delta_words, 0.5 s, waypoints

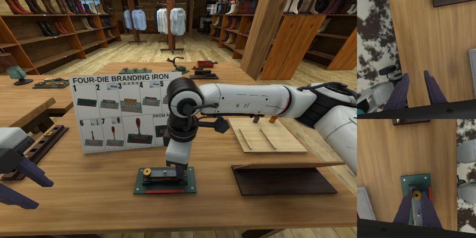R 9 380 215, 0 100 0, -22 0 -98, 21. L -348 345 133, 0 100 0, -2 0 100, 38. Base. Head -9 39. Camera 443, 0 63 78, 100 0 0

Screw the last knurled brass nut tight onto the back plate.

R right 2 down 1 away 2 cw 44 close 10 L right 0 tipaway 0 B500500500
